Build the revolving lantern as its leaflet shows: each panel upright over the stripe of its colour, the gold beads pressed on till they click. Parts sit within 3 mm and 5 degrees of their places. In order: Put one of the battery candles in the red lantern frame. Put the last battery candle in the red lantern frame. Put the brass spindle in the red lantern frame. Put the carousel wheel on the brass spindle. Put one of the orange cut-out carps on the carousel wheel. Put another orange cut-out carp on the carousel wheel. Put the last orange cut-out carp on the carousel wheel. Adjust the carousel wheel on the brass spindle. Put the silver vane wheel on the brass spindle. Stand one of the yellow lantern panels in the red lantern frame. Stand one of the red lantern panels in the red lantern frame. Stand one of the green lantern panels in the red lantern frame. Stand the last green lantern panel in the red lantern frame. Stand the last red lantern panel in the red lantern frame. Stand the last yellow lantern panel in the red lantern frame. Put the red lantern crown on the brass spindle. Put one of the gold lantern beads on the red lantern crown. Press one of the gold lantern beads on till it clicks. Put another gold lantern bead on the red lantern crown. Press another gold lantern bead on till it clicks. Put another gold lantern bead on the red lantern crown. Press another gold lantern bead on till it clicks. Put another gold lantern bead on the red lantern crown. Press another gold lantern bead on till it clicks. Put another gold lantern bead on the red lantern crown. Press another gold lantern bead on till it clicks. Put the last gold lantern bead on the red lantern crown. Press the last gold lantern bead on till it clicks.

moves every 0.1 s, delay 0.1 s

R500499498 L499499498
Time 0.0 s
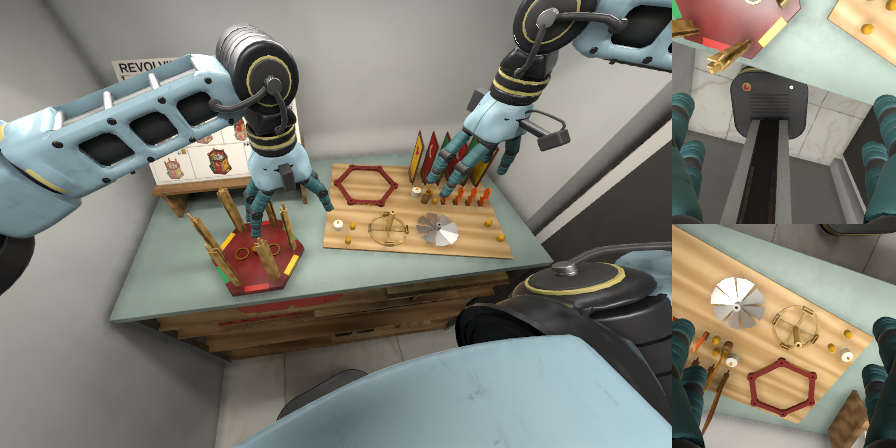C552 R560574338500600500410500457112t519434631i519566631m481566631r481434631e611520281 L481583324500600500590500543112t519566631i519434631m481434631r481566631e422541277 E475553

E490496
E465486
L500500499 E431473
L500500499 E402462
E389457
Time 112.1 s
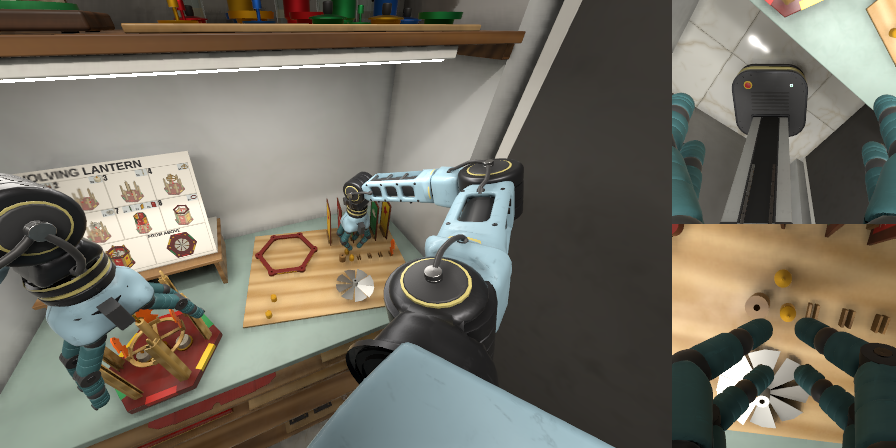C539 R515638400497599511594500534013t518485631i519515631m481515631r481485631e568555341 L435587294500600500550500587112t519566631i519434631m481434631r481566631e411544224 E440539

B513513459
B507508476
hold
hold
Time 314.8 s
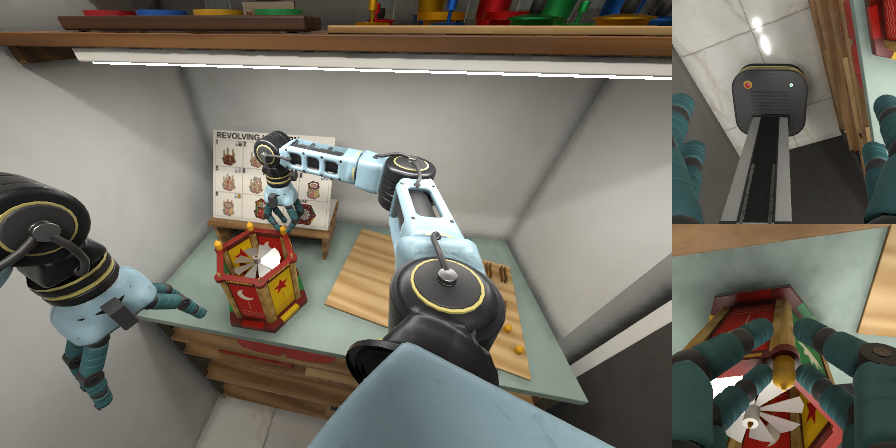C539 R465611389500600500596500472013t519485631i519514631m481516632r481484632e534559355 L436587294500600500550500587112t519566631i519434631m481434631r481566631e413544222 E440539

hold
hold
Rm500497499r500503499
hold
R501498498
hold
Rm500497499r500504498
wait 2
Rt500495500i500506500m500503499r500498499
Rm500504499
Rm500504499r500497499
Rt500498500m500503500
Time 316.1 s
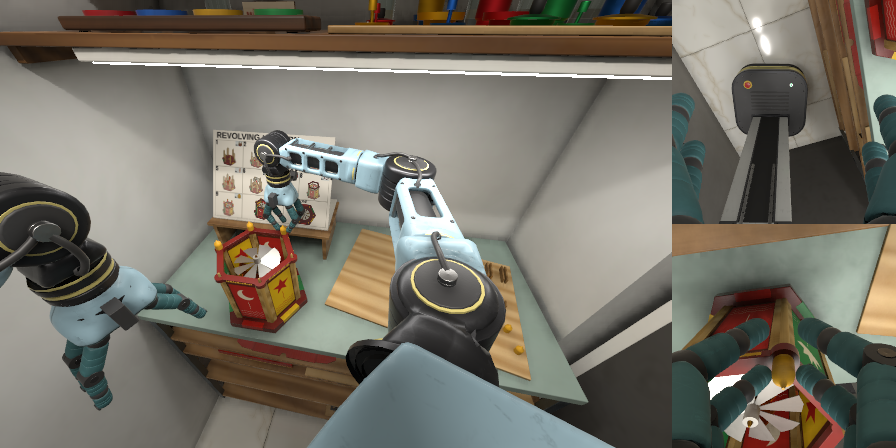C539 R465610389500600500596500472021t519481631i519519631m481518631r481482630e535559355 L436587294500600500550500587112t519566631i519434631m481434631r481566631e413544222 E440539

R502494498r500498501
R504484499500501500500
R512475499
R524470500500503500500
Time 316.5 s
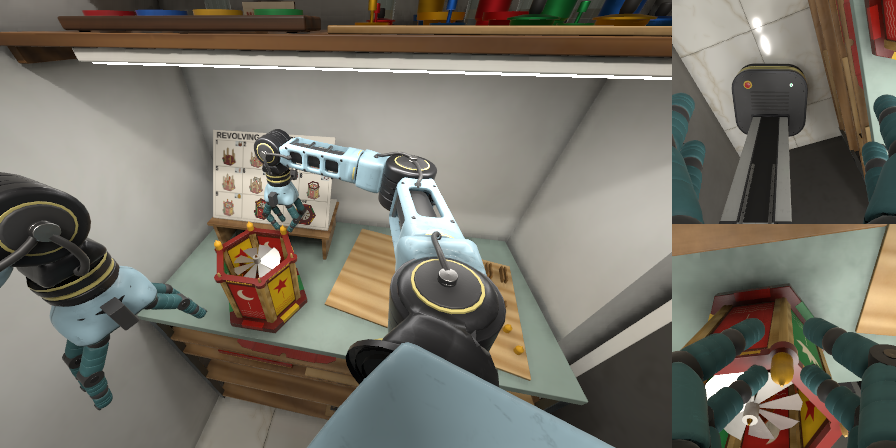C539 R466608389500600500596500472024t519480631i519520631m481520631r481480631e535558355 L436587294500600500550500587112t519566631i519434631m481434631r481566631e413544222 E440539

R539478501500504500500t500497500i500502500m500503500r500497500
R553496503500505500500
R563513504500506500500t500498500
R569524504500506499500r500499500
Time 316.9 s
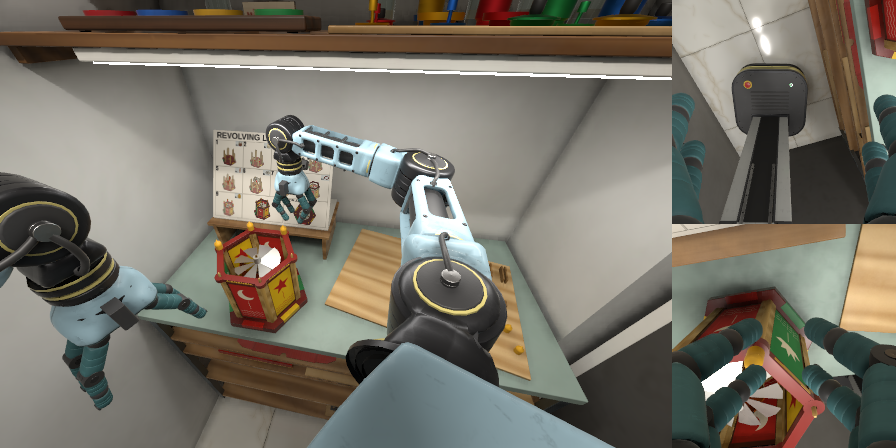C539 R478603390499600501595501468028t519478631i519522631m481522631r481478631e547557352 L436587294500600500550500587112t519566631i519434631m481434631r481566631e413544222 E440539

R570528504500506499500
R570529503499507499500
R570529503499507500500e544496476
R570529503500507500500e540496474
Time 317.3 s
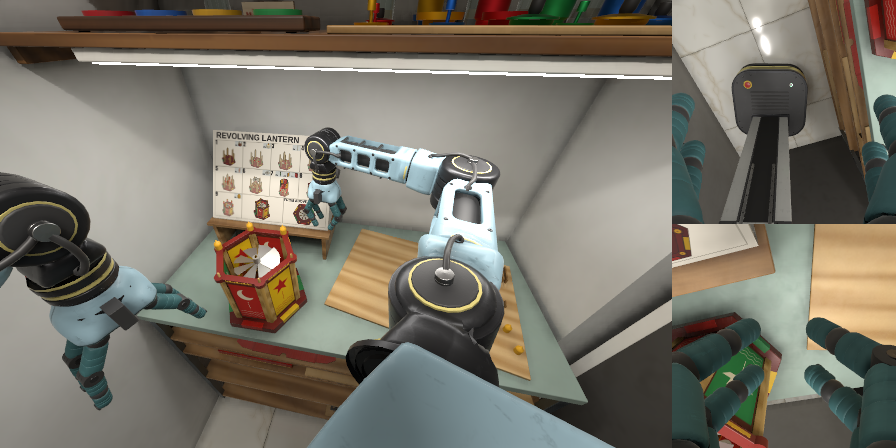C539 R499612392500600500592500462029t519477631i519522631m481523631r481477631e563555345 L436587294500600500550500587112t519566631i519434631m481434631r481566631e412544222 E440539

R571530504500507500500e536498474
R571530504500507500500e531497475
R571530504500507500500
R571530504500506499500
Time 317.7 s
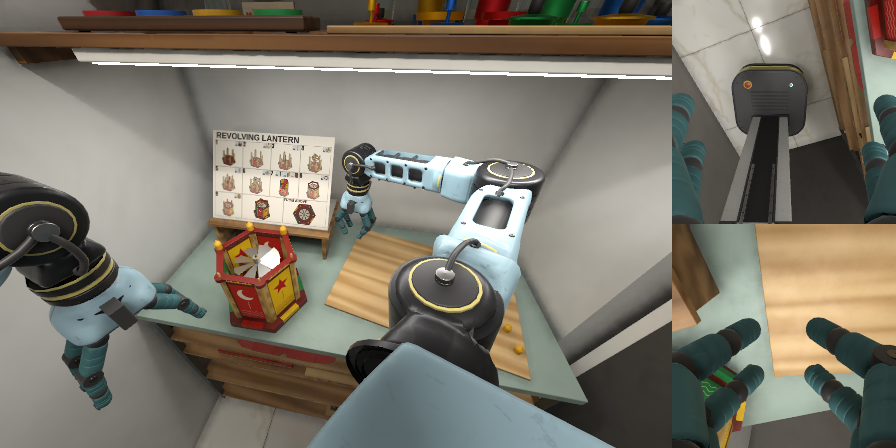C539 R520622394499600500589501455029t519477631i519522631m481523631r481477631e574554337 L436587294500600500550500587112t519566631i519434631m481434631r481566631e412544222 E440539

R570529504500506499500
R570529504501506499500
R571529504501507500500
R571529504501507500500e510503489
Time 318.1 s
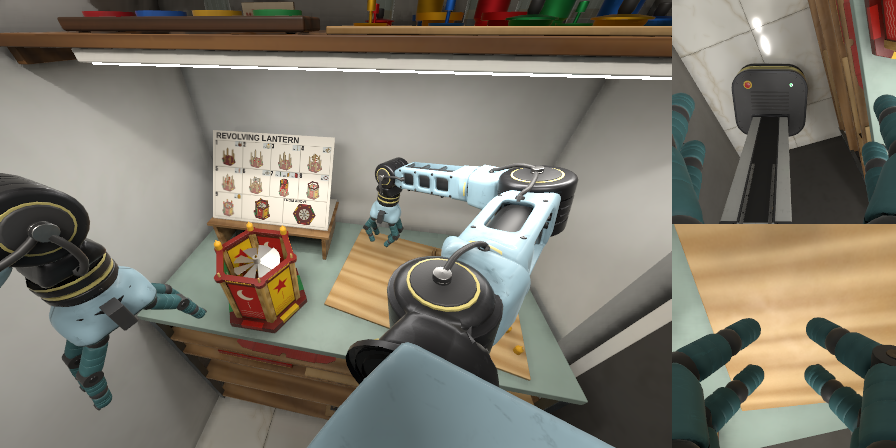C539 R542631396500600500586500449029t519477631i519522631m481523631r481477631e579553331 L436587294500600500550500587112t519566631i519434631m481434631r481566631e412544222 E440539

R571529504500507500500e507507492
R571529504500507499500
R568529503501506499500
R565527503501506499500
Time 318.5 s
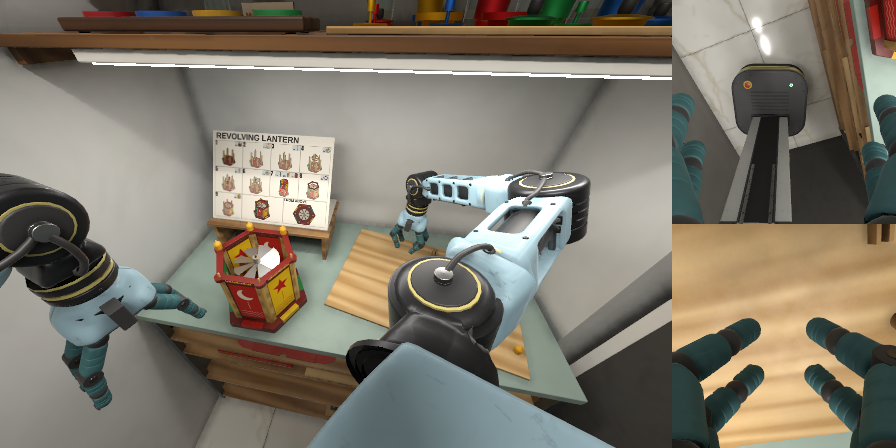C539 R564641398499600499582500443029t519477631i519522631m481523631r481477631e581555329 L436587294500600500550500587112t519566631i519434631m481434631r481566631e412544222 E440539

R556523503501505499500
R545517502501504499500
R530511501501503499500
R517506500
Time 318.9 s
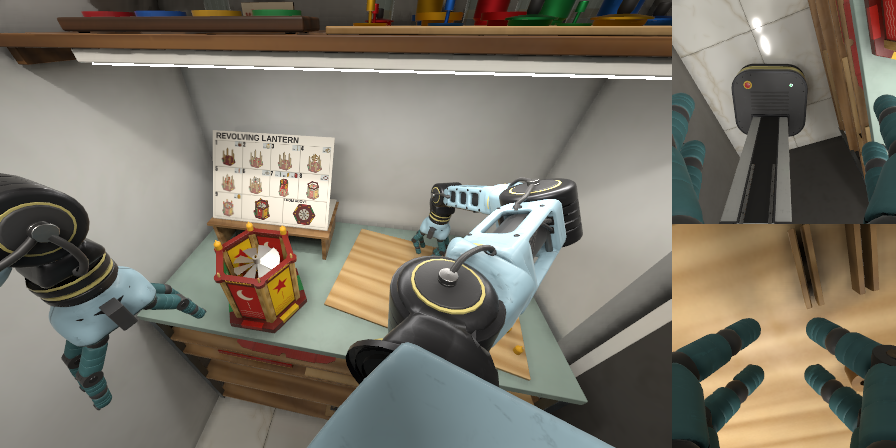C539 R582649399499600500578500438029t519477631i519522631m481523631r481477631e580558330 L435587294500600500550500587112t519566631i519434631m481434631r481566631e412544222 E440539

hold
hold
hold
hold
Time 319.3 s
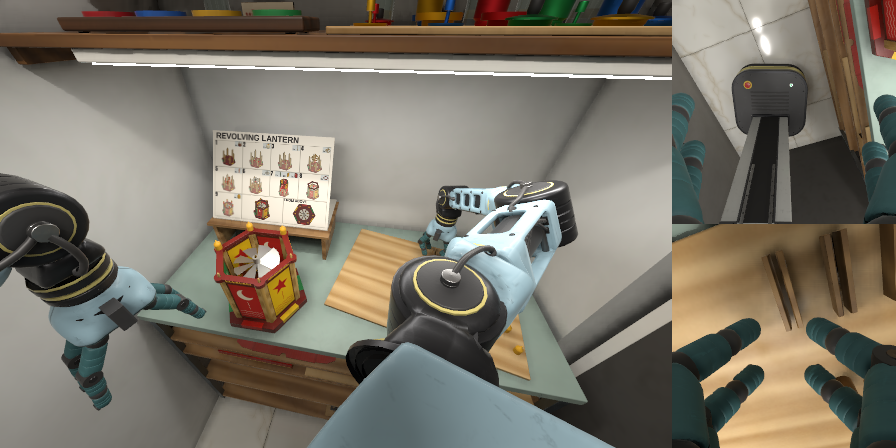C539 R584650399500600500578500438029t519477631i519522631m481523631r481477631e579559331 L435587294500600500550500587112t519566631i519434631m481434631r481566631e412544222 E440539

B500501499
B500506491
B500515475
B501525457
B502534443
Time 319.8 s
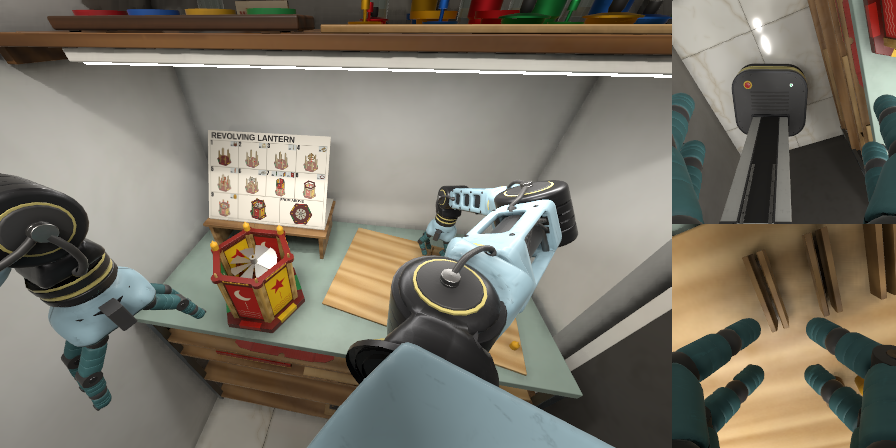C539 R584650398500600500578500437029t519477631i519522631m481523631r481477631e580558327 L435587293500600499550501587112t519566631i519434631m481434631r481566631e411544220 E440539

B503539435
B503542431
B503540433
B503536440
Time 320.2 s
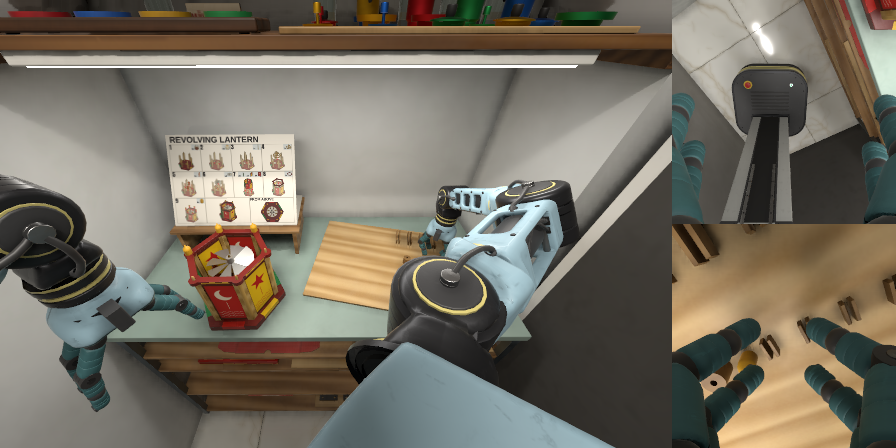C539 R584649399500600500578500438029t519477631i519522631m481523631r481477631e581558328 L435587294500600500550500587112t519566631i519434631m481434631r481566631e411544223 E440539

B502528453
B501518469
hold
hold
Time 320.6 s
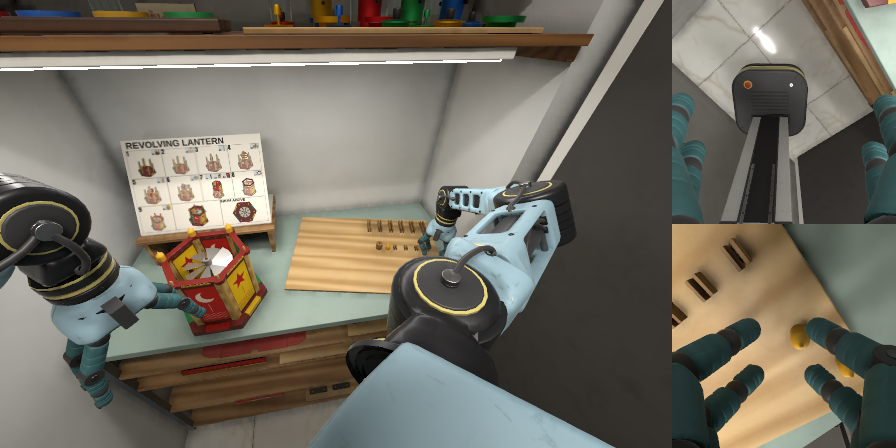C539 R584649400500600501578500437029t519477631i519522631m481523631r481477631e580559332 L436587295500600500550500587112t519566631i519434631m481434631r481566631e413544223 E440539

hold
hold
hold
R500497497
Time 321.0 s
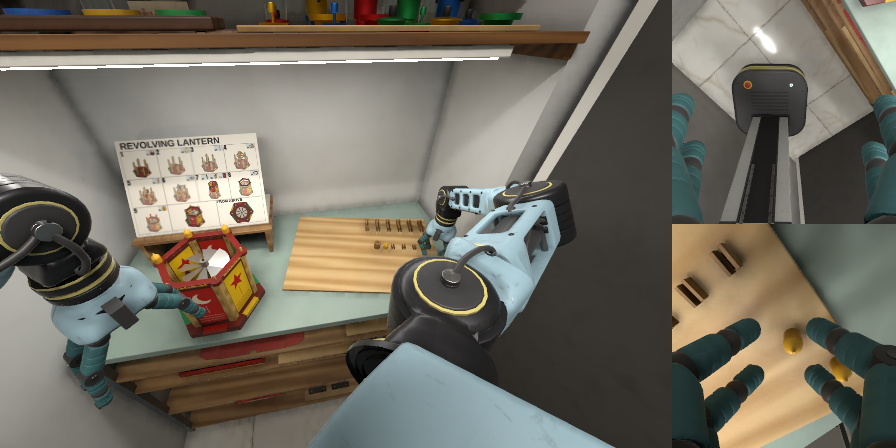C539 R584650399500600500578500438029t519477631i519522631m481523631r481477631e579558330 L435587294500600499550500587112t519566631i519434631m481434631r481566631e412544221 E440539

R506499499
R511502501
R511502501
hold
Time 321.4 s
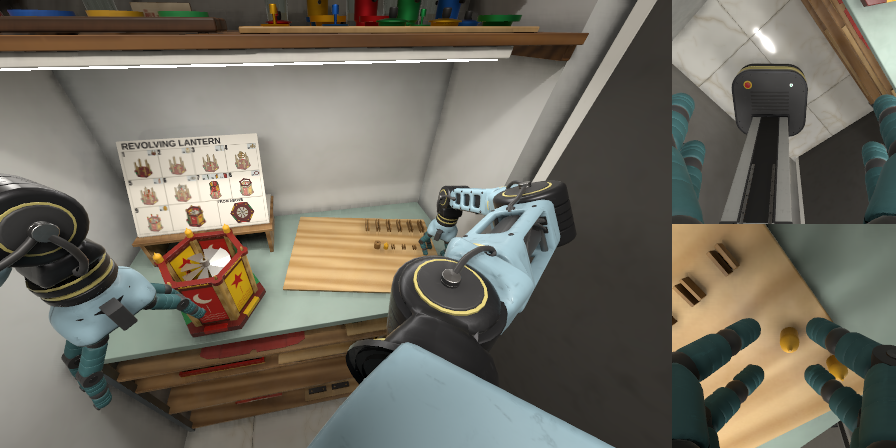C539 R586650400500600500578500437029t519477631i519522631m481523631r481477631e579559332 L436587294500600500550500587112t519566631i519434631m481434631r481566631e412544222 E440539

hold
hold
hold
hold
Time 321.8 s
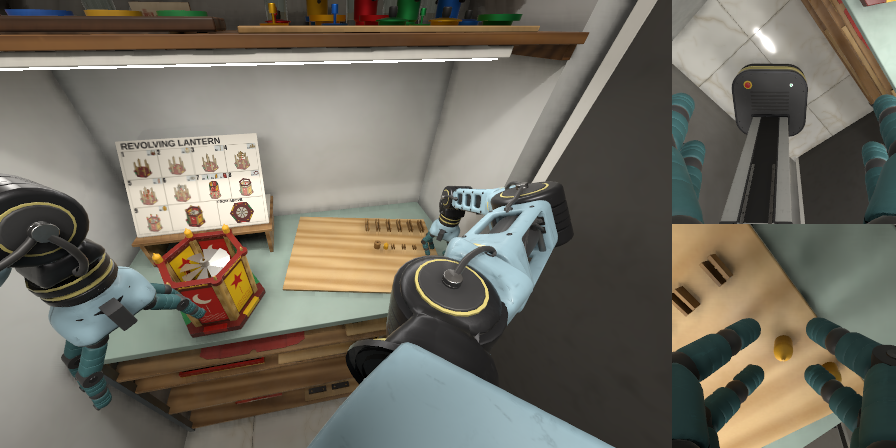C539 R587650400500600500578500438029t519477631i519522631m481523631r481477631e579559332 L435587294500600500550500587112t519566631i519434631m481434631r481566631e412544222 E440539

R500508499500501500500
R500517500
R500524500
R500525499
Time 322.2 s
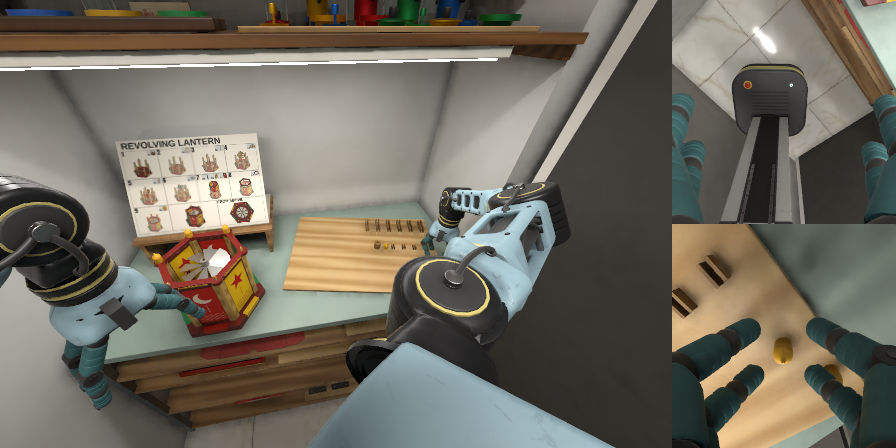C539 R587653400500600500578500437029t519477631i519522631m481523631r481477631e577561334 L435587294500600500550500587112t519566631i519434631m481434631r481566631e412544222 E440539

R501518499
hold
hold
Rt500505500i500494500m500496500r500505500
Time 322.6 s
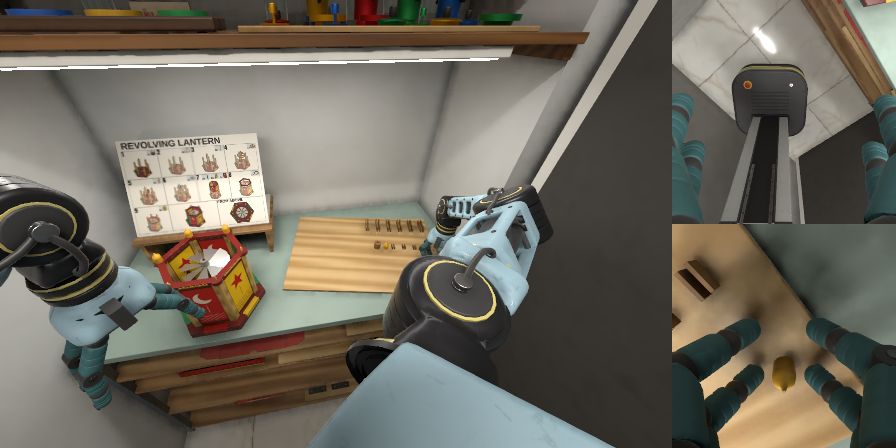C539 R587659400500600500578500437029t519477631i519522631m481523631r481477631e575564335 L436587294500600500550500587112t519566631i519434631m481434631r481566631e412544222 E440539

R500499498
Rt500505500m500496500r500505500
Rt500504500i500496500m500496500r500505500
Rt500503500m500496500
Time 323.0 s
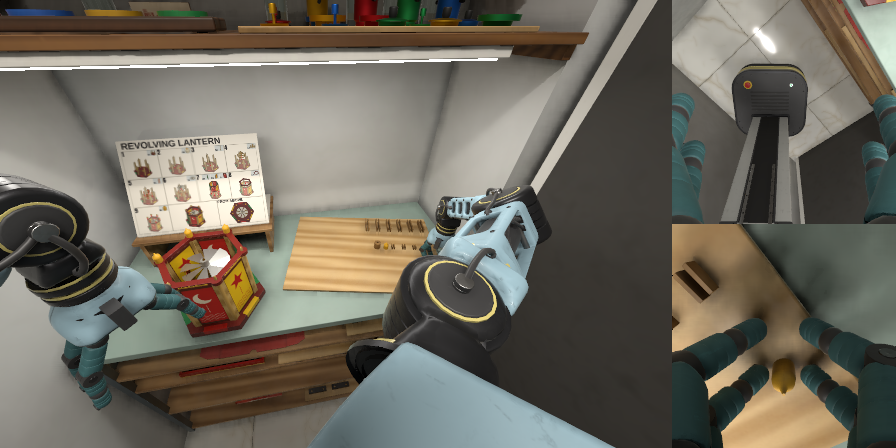C539 R587659400500600500578500437018t519483631i519517631m481519631r481482631e575564335 L435587294500600500550500587112t519566631i519434631m481434631r481566631e412544222 E440539

Rt500503499i500495498m500497499r500504498
R500498498t500507498i500488496m500490497r500511496
R500494498t500501500i500501500m500498500r500501500
R500488498t500499501i500503501m500498501
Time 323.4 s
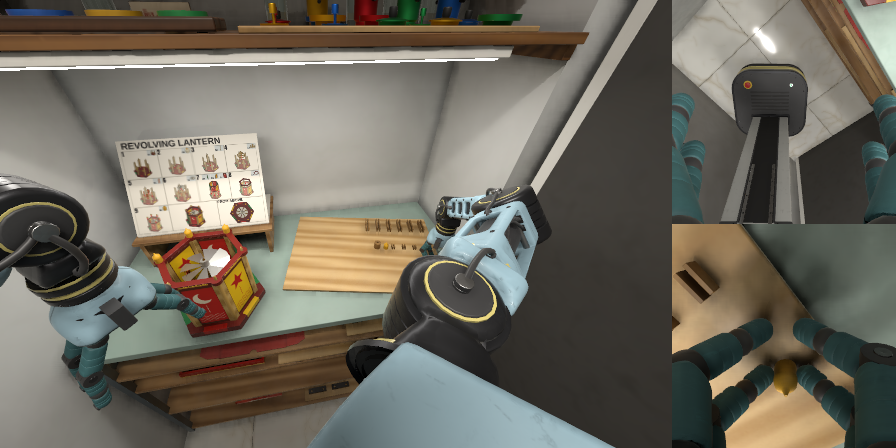C539 R587659400500600500578500437005t519488630i519510629m481516630r481486630e575564335 L436587294500600500550500587112t519566631i519434631m481434631r481566631e412544222 E440539

R500483498r500499501
R500480498
R500479498t500499500
R500480498m500498500r500501500
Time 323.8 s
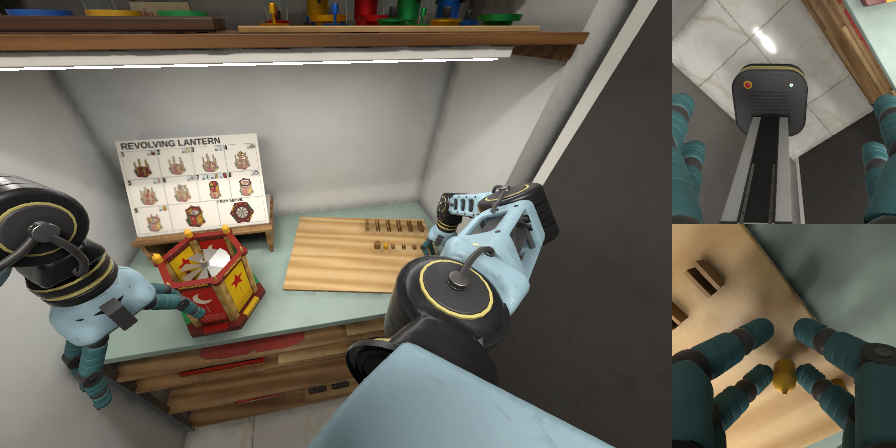C539 R587655400500600500578500437012t519486631i519514631m481516632r481484632e577561334 L436587294500600500550500587112t519566631i519434631m481434631r481566631e412544222 E440539

hold
R500491499m500498499r500502499
R500496498m500498499
Rr500503499
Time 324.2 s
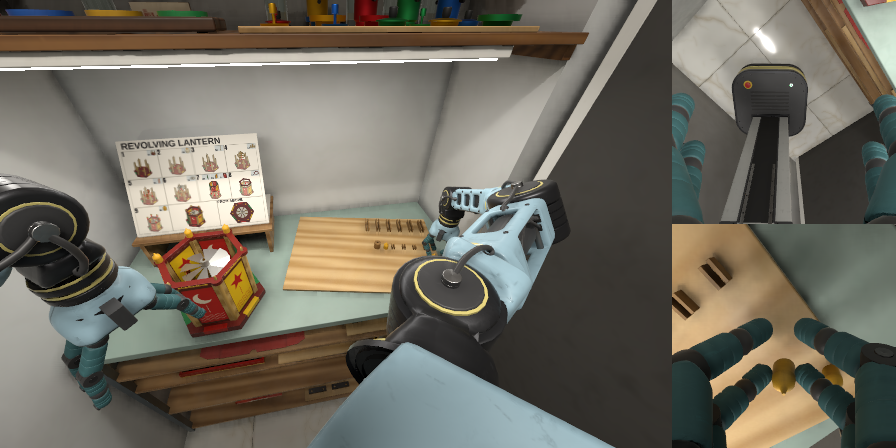C539 R587651400500600500578500437013t519485631i519514631m481515632r481484632e578559333 L435587294500600500550500587112t519566631i519434631m481434631r481566631e412544222 E440539

Rm500498499
hold
R498498498r500503499
R490496495500496500500
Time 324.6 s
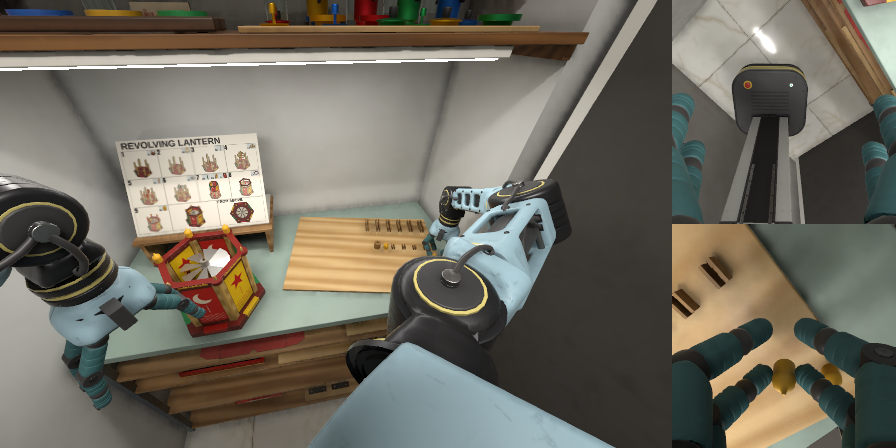C539 R587650400500600500578500437013t519485631i519514631m481515631r481484631e578559332 L436587294500600500550500587112t519566631i519434631m481434631r481566631e412544222 E440539

R480493492500491500500
R464488486500484500500m500497499r500503499e511491488
R450484481500477500500e512487485 Le501499501
R438480477500471500500r500504499
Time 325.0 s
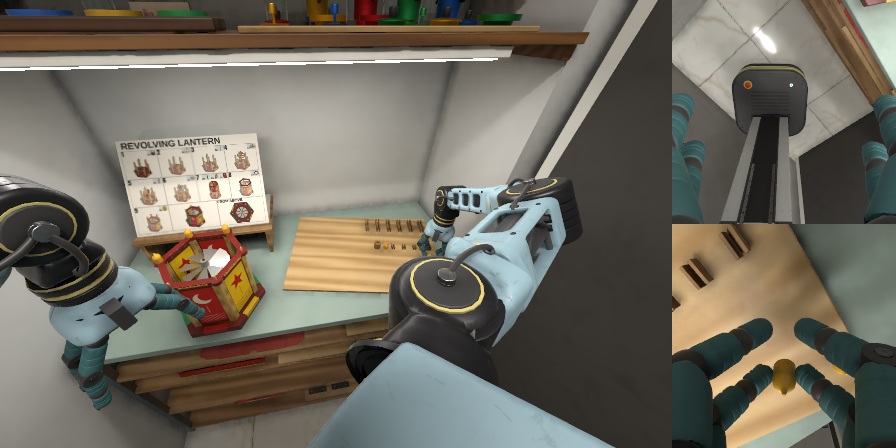C539 R578648397501600500585500448013t519485631i519514631m481515631r481484631e581556329 L435587294500600500550500587112t519566631i519434631m481434631r481566631e412544222 E440539

R430478475500467501500
R425476473500465501500
R423476472499464501500e500491499
R422476471499464500500e498494502
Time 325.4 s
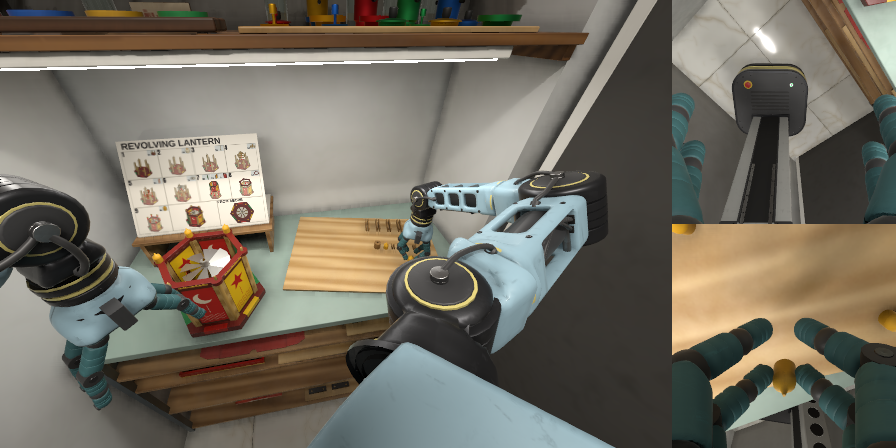C539 R556641389501600501598500481013t519485631i519514631m481515631r481485631e583551326 L436587294500600499550500587112t519566631i519434631m481434631r481566631e412544222 E440539

R423477471499464500500e494499508
R423477471499464501500e491500512
R422477471499464501500r500504499e486502518
R422477472499464501500e483507522
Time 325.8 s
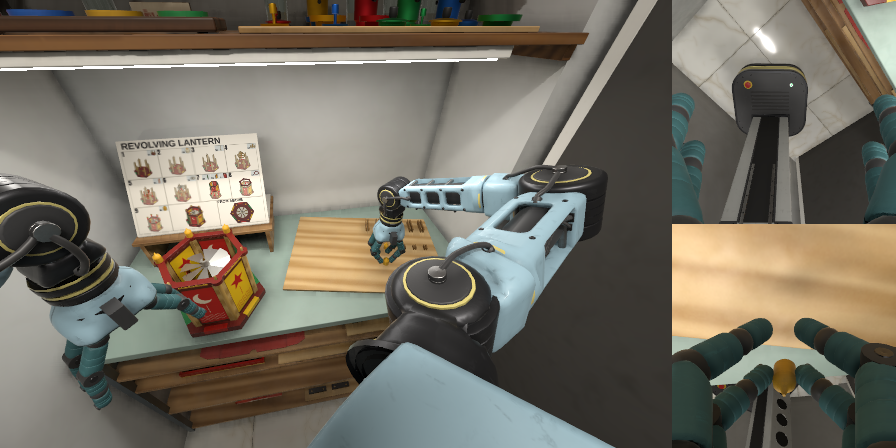C539 R532634381501600501598499520013t519485631i519514631m481515631r481485631e581550329 L436587294500600500550500587112t519566631i519434631m481434631r481566631e412544222 E440539

R422476471499464501500
R423476472499463501500
R423476471499464500500m500497498
R423476472500464500500
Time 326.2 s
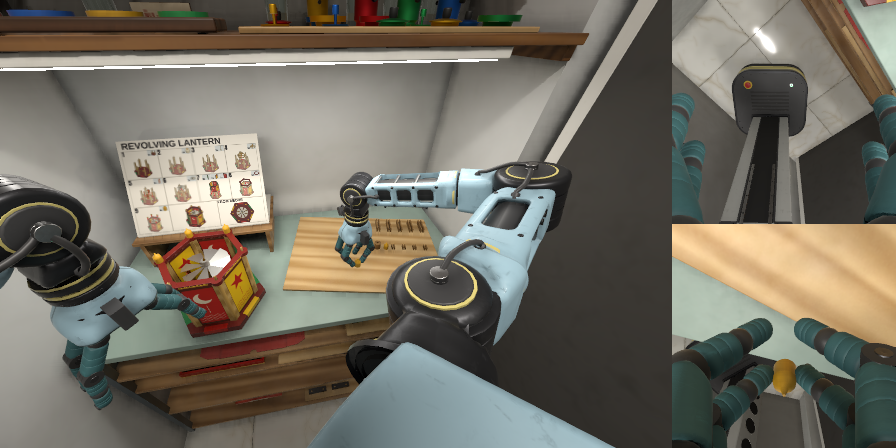C539 R508627372501600500583500556013t519485631i519514631m481515631r481485631e573553337 L436587294500600500550500587112t519566631i519434631m481434631r481566631e412544222 E440539

R423476471500464500500m500496498
R423477471500464501500m500496499
R423477471499464501500r500504498
R423476471499464501500
